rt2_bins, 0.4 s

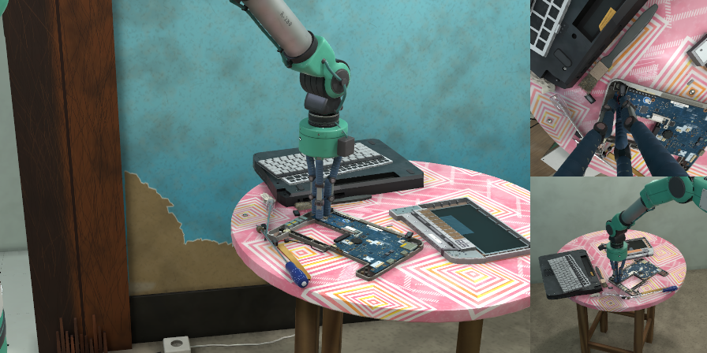R 783 450 25, 0 0 -100, 99 11 0, 12. Camera 347 -1217 821, 17 91 -39, 98 -18 1

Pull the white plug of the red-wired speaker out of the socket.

0 125 122 145 128 128 128 208
